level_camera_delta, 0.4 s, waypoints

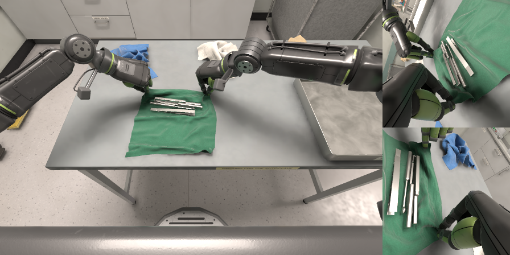R 51 480 447, 0 100 7, -79 -4 61, 0, tips 15 37 125, 17 51 125, 6 45 63, -10 43 56, -22 41 51. L -155 463 437, 7 93 36, -99 3 12, 0, tips 15 -39 125, 17 -53 126, 6 -45 63, -10 -43 56, -22 -42 51. Base. Head 0 58. Camera 1326, 0 85 53, 100 0 0

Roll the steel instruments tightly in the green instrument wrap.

R500492497503495498501t503532486i506470484m500500500r500500500l501499501 L500500500t503470486i506531484m500500500r500500500l501501501 B500500500
